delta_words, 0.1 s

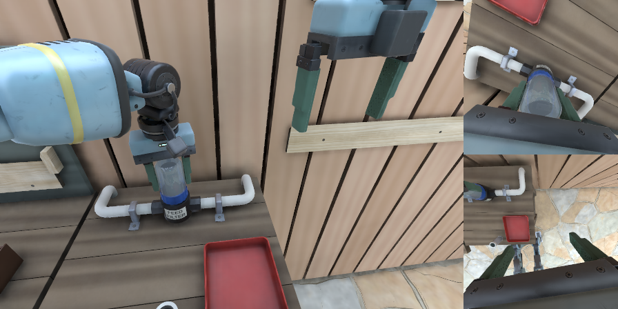R 141 119 261, 0 100 0, 95 0 32, 110. L -129 314 348, 0 100 0, -94 0 -33, 57. Base. Camera 1182, 0 57 82, 100 0 0

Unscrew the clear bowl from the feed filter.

R right 0 L left 2 up 1 away 2 ccw 28 close 10 B500500500
